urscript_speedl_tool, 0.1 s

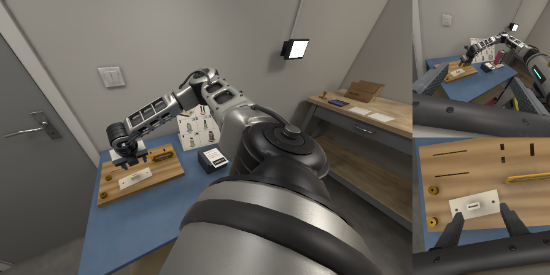R -295 428 394, -22 92 33, 83 -1 56, 64. L -406 62 -175, 34 16 93, 94 -7 -33, 110. Base. Head -66 37. Camera 558, 0 60 80, 100 0 0

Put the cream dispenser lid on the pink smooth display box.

speedl(in_tool([0.000, -0.077, 0.041, 0.03, -0.13, -0.02]), a=5) # right
rq_move(117) # right
speedl(in_tool([0.000, 0.000, 0.000, 0.00, 0.00, 0.00]), a=5) # left
rq_move(0) # left
set_base([0.000, 0.000, 0.00])
set_head([0.00, 0.00])
